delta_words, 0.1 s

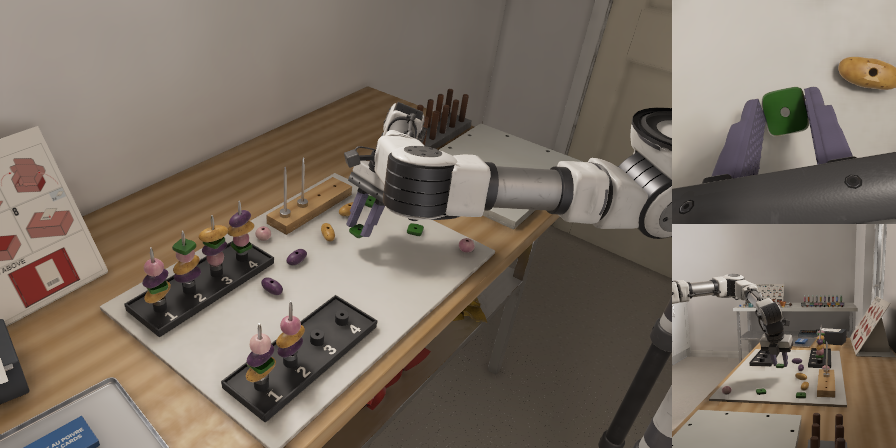R 82 747 1036, -33 90 -28, -66 -1 76, 32. Base. Camera 1643, 3 58 81, 100 -5 0

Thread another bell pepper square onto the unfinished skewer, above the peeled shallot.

R left 18 up 20 near 49 ccw 1 close 3 B500500500
